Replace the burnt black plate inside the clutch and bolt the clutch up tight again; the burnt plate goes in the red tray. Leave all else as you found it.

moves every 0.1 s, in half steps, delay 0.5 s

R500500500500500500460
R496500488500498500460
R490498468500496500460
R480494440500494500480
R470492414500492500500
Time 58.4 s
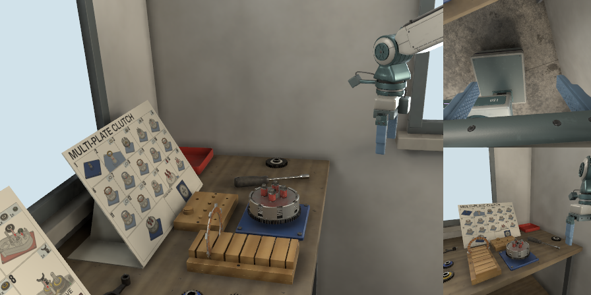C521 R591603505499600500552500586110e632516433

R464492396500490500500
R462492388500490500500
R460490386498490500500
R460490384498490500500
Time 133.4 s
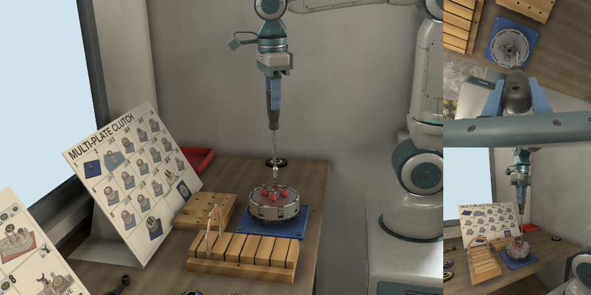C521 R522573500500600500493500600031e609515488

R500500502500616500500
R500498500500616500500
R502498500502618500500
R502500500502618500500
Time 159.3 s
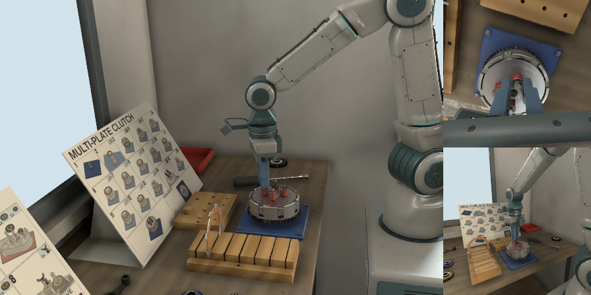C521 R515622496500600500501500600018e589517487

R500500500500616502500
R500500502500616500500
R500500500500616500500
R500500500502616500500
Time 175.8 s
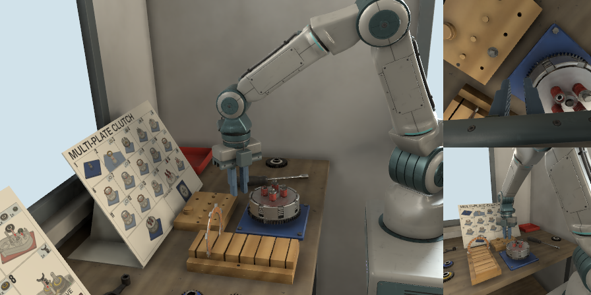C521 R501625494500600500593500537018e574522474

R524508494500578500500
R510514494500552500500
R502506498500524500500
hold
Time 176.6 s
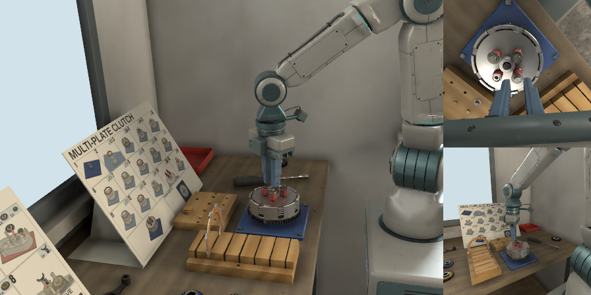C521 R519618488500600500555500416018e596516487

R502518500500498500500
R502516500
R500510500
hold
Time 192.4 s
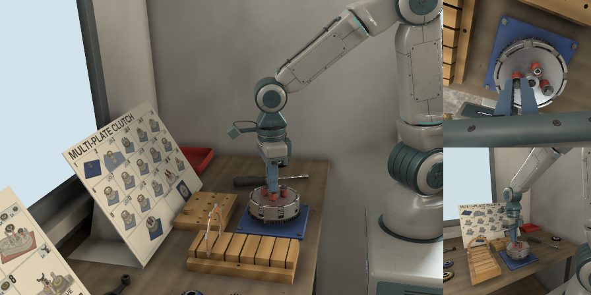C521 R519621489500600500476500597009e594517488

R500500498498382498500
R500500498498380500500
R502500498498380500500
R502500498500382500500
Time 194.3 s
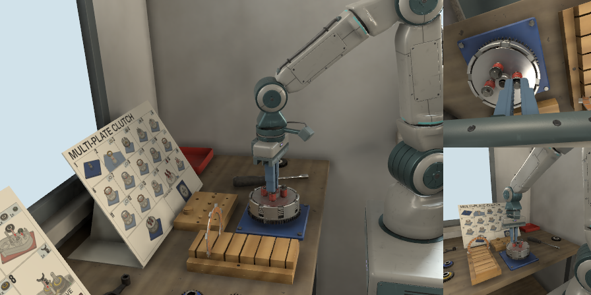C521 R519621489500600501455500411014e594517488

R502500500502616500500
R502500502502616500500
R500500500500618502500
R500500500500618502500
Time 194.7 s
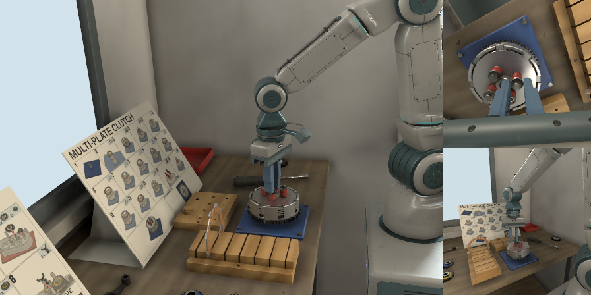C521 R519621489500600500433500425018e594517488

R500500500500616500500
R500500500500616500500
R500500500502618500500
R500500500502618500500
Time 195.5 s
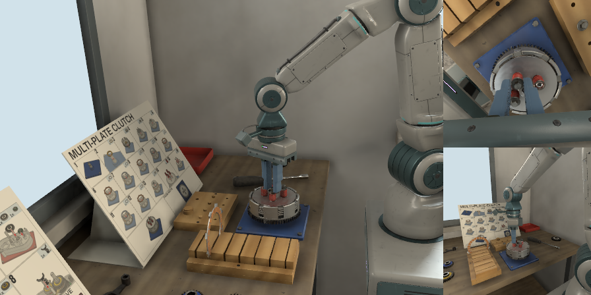C521 R519621489500600500438500578018e594517488

R500500500500616502500
R500500500502616502500
R500500500500618500500
R500500500500618500500
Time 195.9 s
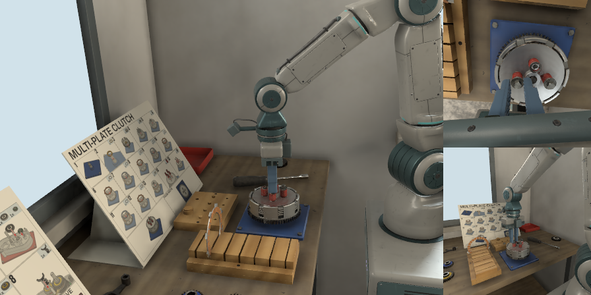C521 R519621488500600500531500595018e594517488

R500500502500616500500
R500500500500616500500
R500500500500616500500
R500500500502616500500
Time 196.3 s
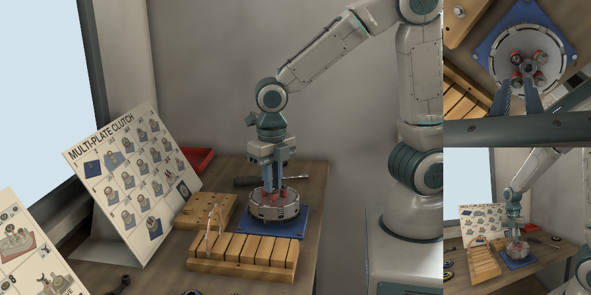C521 R519621488500600500588500548018e594517488

R500498500502606500500
R500500500500564502500
R500500500500522502482
R500500500500504500500
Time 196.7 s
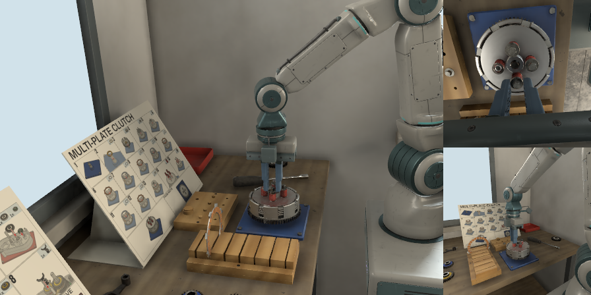C521 R519621488500600499593500463018e594517488

hold
hold
R500500498500488500500
R500500498500444500500
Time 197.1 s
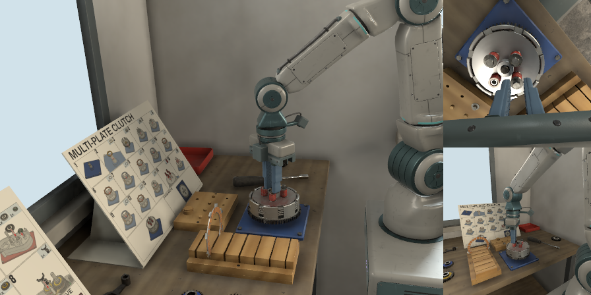C521 R519621488499600500555500417018e594517488

R500500498500402500500
R500500498498382500500
R500500498498378498500
R500500498500378498500
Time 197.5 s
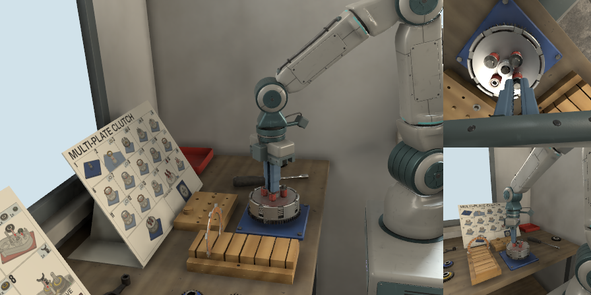C521 R519621489500600500555500417009e594517488

R502500498500378500500
R502500498498378500500
R502500498498378498500
R502500498498378498500
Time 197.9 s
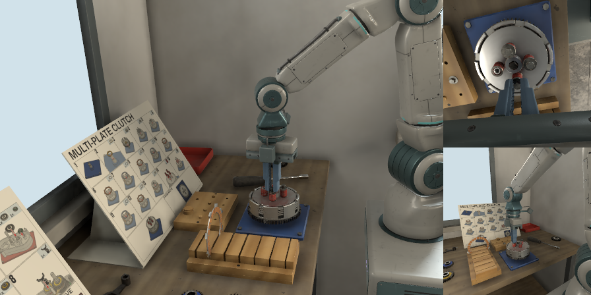C521 R519621489499600500596500473009e594517488

R502500498500378498500
R502500498500380498500
R502500498498380498500
R502500498498378498500
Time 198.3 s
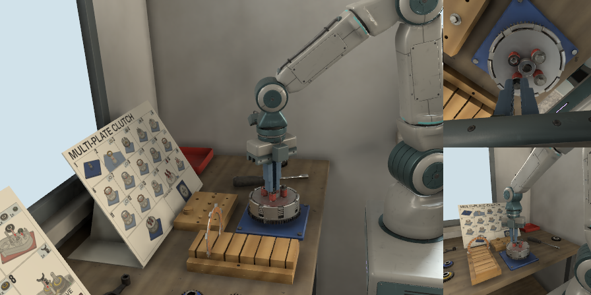C521 R519621489499600500581501558009e594516488

R502500498500378498500
R502500498500378498500
R502500498498378498500
R502500498498378498500
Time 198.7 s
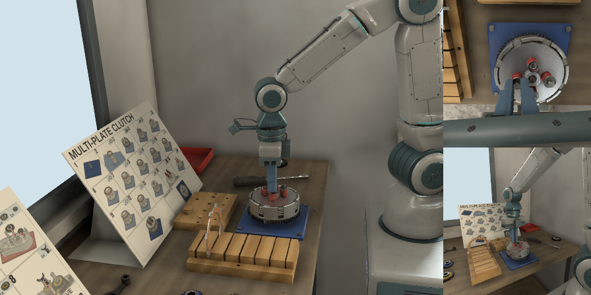C521 R519621489500600500506500600009e594517488

R502500498498378498500
R500500498498378500500
R500500498498378500500
R500500498500378500500
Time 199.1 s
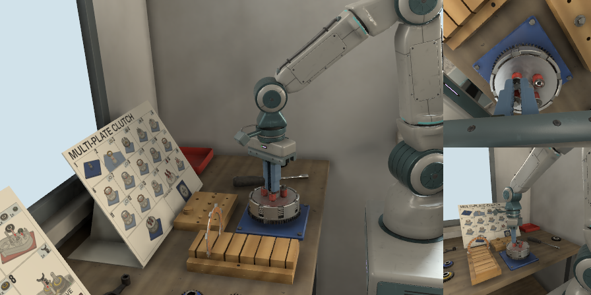C521 R519621489500600501426500567009e594517488

R500500498500378498500
R500500498498378498500
R500500498498390500500
R500500500498434500500
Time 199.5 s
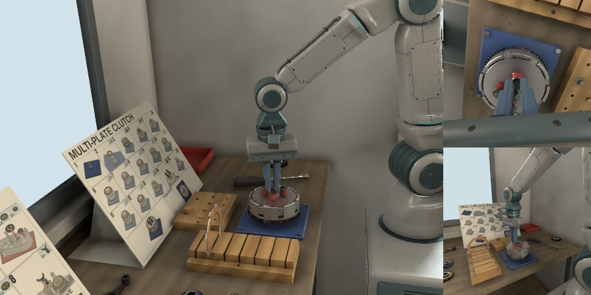C521 R519621489500600501401500484009e594517488

R502500500500476500500
hold
hold
hold
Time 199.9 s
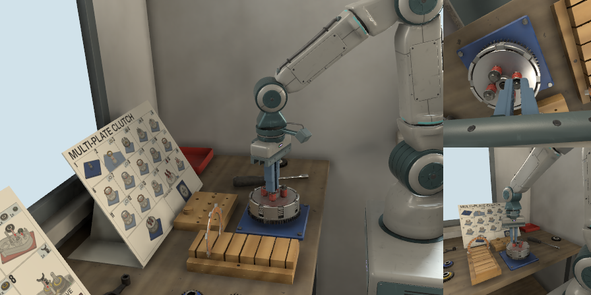C521 R519621489500600501451501413009e594517489

R500496498
R500492498
R500492500
hold
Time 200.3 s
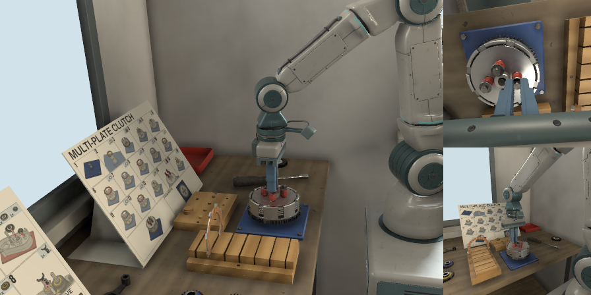C521 R519621489499600501469500405009e594516489

hold
R500500500
hold
R500488500500508500500
R498472500500520500500
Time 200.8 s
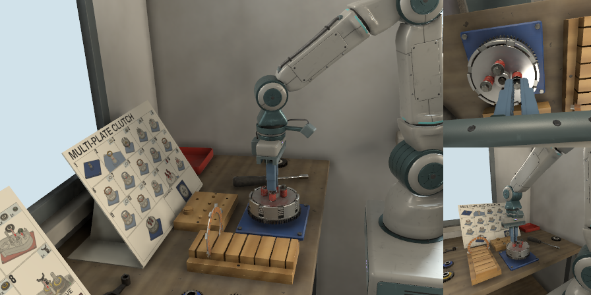C521 R519620489500600501469501405009e595516489

R492466500500546500500
R482470500500576500500
R468488500500596500500
R456508502500602500500
R446520502500604500500
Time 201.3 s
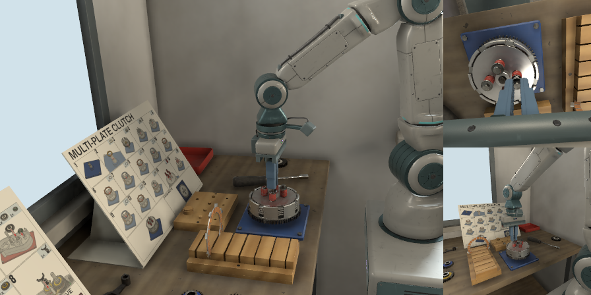C521 R519617488500600501462500407009e596516489

R444524502502604500500
R444524502502604500500
R442524500500604502500
R442524500500604502500
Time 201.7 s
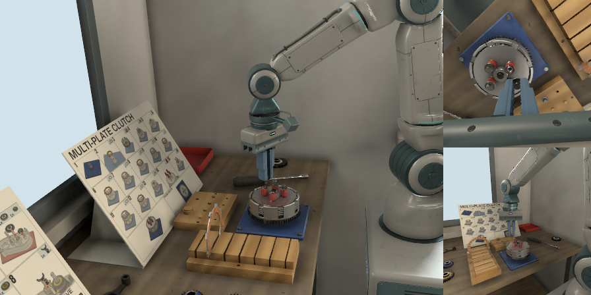C521 R514614488500600500419500441009e594516489

R444526502502604502500
R444526502502604500500
R444526502500604500500
R452530500500602502500e448526474
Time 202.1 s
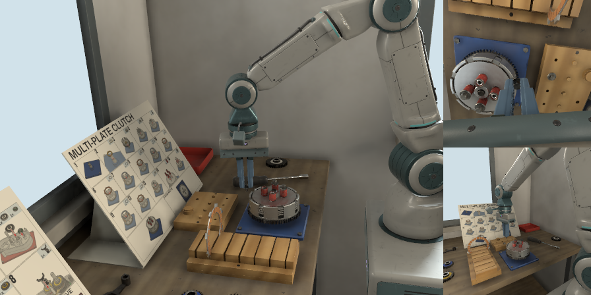C521 R502619489501600500401501515009e581519488

R466538500502600502500e458524470
R482540500502572502500e468520478
R494538502500532500500
R500524502
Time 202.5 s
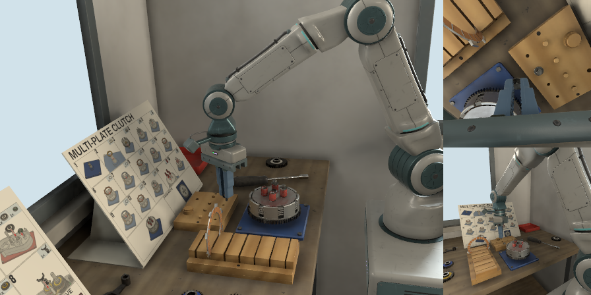C521 R490624489501600500440500580009e568524485

R502512500
R500502500500500502500
hold
R500498500500500500500
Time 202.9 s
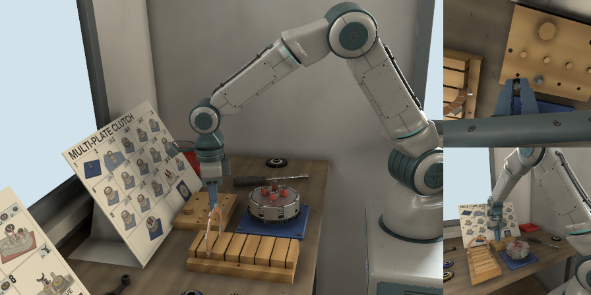C521 R483632489501600500497500600009e558529480

R502500500
hold
R500504500
R500506500
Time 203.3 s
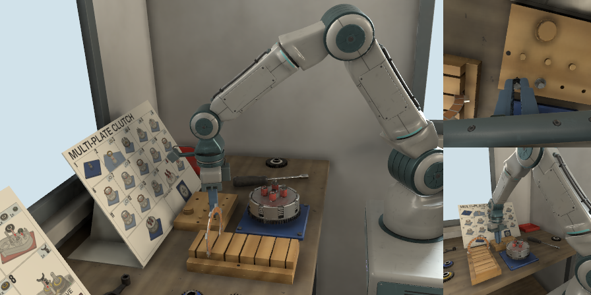C521 R483635489500600500498500600009e557530479

R500510500
R500508500
R500508500
R500508500
R500510502
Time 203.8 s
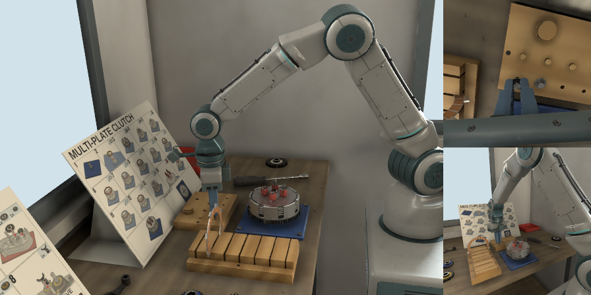C521 R483635489500600500498500600009e557530479

R500510502
R500506500
hold
hold
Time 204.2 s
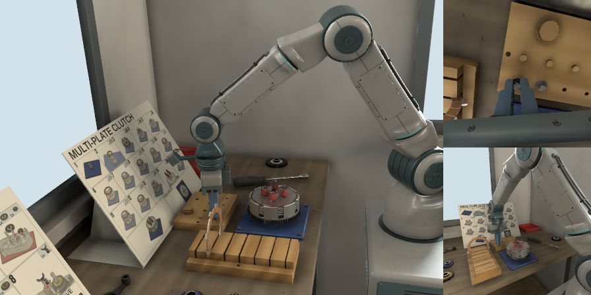C521 R484637489500600500498500600009e556531479

R502500500500500500510
R502500500500500500509
R500500500
hold
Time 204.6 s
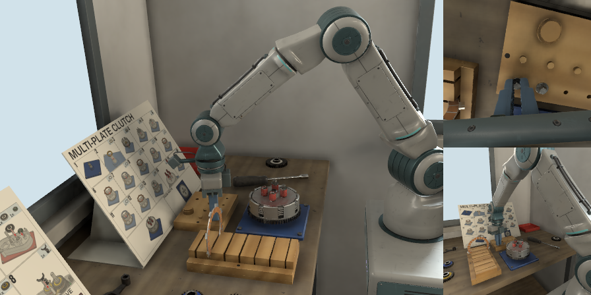C521 R483639489500600500498500600009e555531479

hold
hold
hold
R502482502500518500500
R506464502500540500500
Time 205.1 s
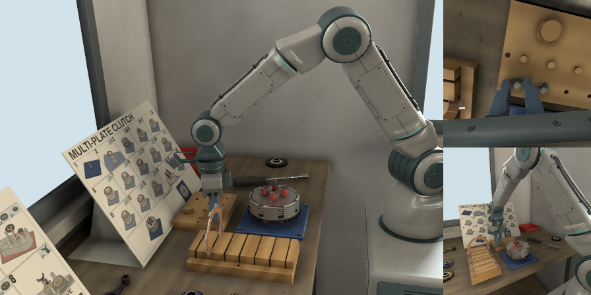C521 R483639489500600500498500600018e555531479

R522456506500568500500
R538458510500592500500
R552462514500602500500
R558468516502604500500
R562470518502606500500
R562470518500606500500
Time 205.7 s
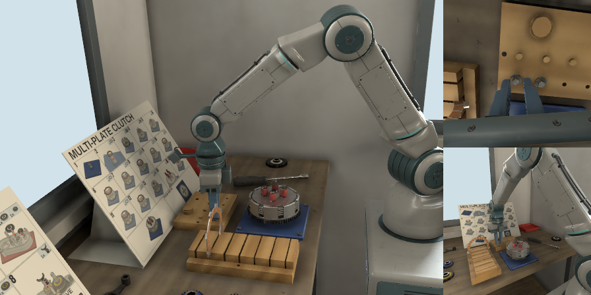C521 R484635489500600500512500599018e557530479

R562470518500606500500
R562472516500606500500
R562472516502606500500
R562472518502606500500
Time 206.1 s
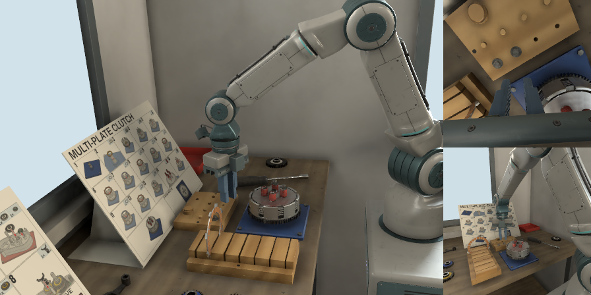C521 R494627492500600500575500566018e568524477

R558476516500606500500
R552484514500600500500
R534500510500584500500
R516514506500562500500
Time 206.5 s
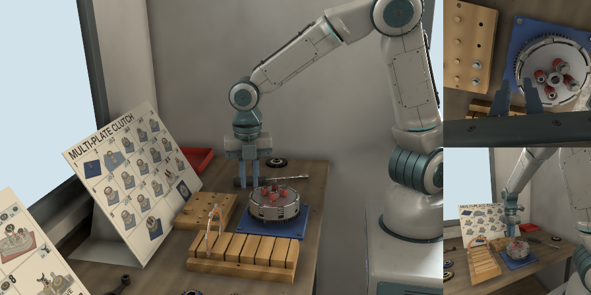C521 R508621496499600499600500493018e583519481

R504514502500534500500
R500506500500512500500
hold
hold
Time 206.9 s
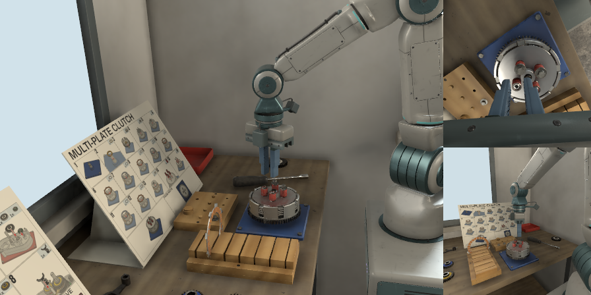C521 R520616499499600500567500426018e597516490

R500508500500500498500
R500516502
R500518500500502500500
R500514500
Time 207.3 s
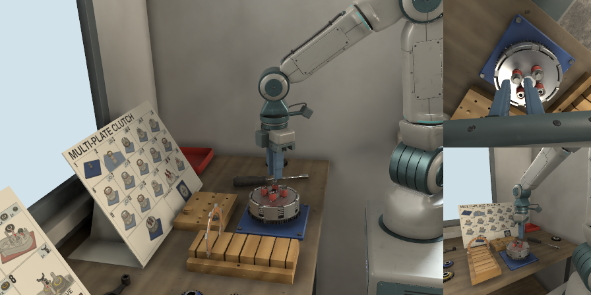C521 R522618500499600500542500409018e598516491

R500508500
hold
hold
R500500500500500500482
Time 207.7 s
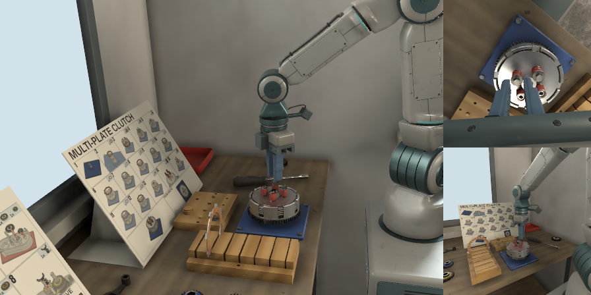C521 R522620500500600500542500409018e596516489

R500500500
hold
hold
hold
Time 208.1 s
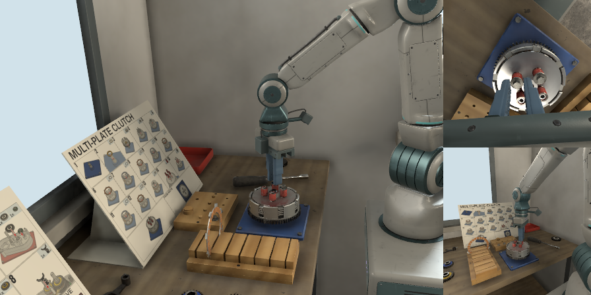C521 R522622500500600500541500409018e595516489

hold
R500500500500450500500
R500500500500402500500
R500500500500384500500
R500500500500382500500
R500500500500382498500
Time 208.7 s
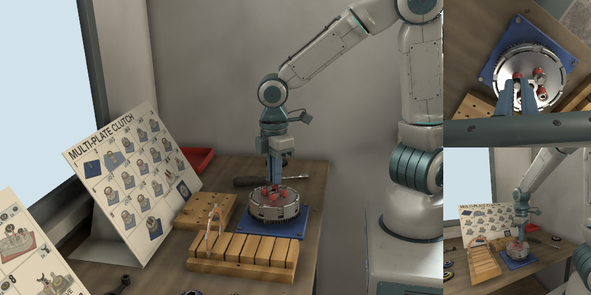C521 R522622500500600500541500409009e595516489

R500500500500382498500
R500500500500382500500
R500500500498380500500
R500500500500380498500
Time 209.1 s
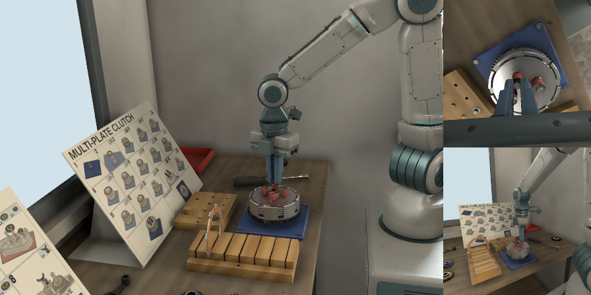C521 R522622500499600500584500445009e595516489

R500500500500382498500
R500500500500382500500
R500500500500382500500
R500500500500382498500
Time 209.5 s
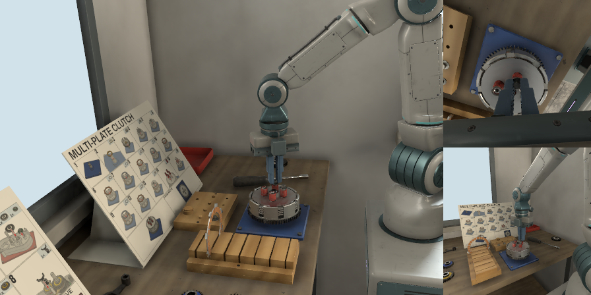C521 R522622500499600500595500530009e596516489

R500500500500382498500
R500500500498382498500
R500500498498382498500
R500500498500382500500
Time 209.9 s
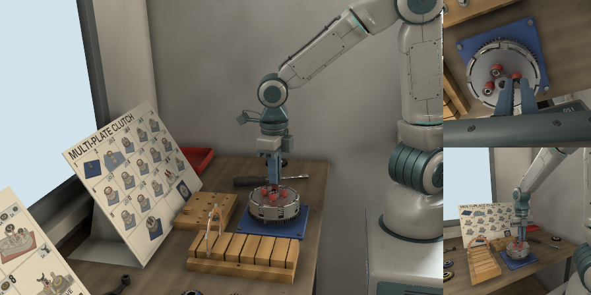C521 R522622500500600500537500593009e596516489

R500500498500380500500
R500500498498380500500
R500500500498382498500
R500500500500382498500
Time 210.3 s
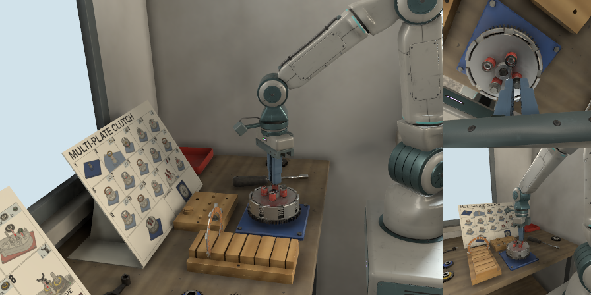C521 R522622500500600500452500588009e595516489

R500500498500382500500
R500500498498382500500
R500500500498390498500
R500500500500430500500
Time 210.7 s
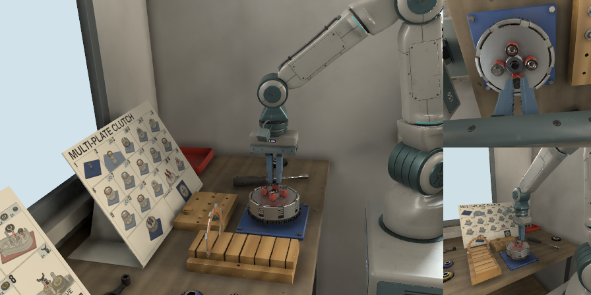C521 R522622500500600500402500518009e595516489

R500500500500474500500
hold
hold
R500500500500500500510
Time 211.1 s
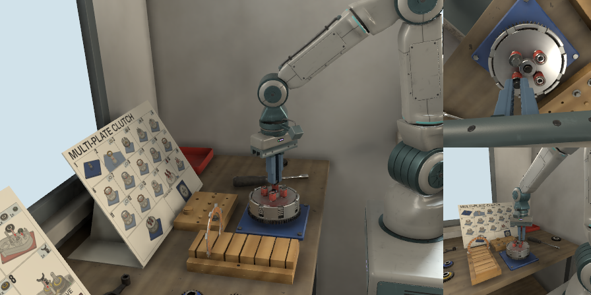C521 R522622500500600501423500436009e595516489

R500500500500500500509
hold
hold
R500500500500510500500
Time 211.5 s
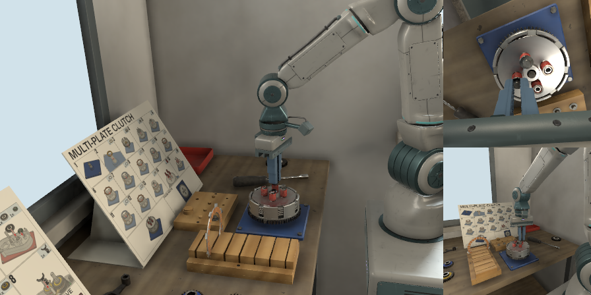C521 R522622500500600501447501415009e595516489

R500500500500550500500
R500500500500592500500
R500500500500612500500
R502500500500616500500
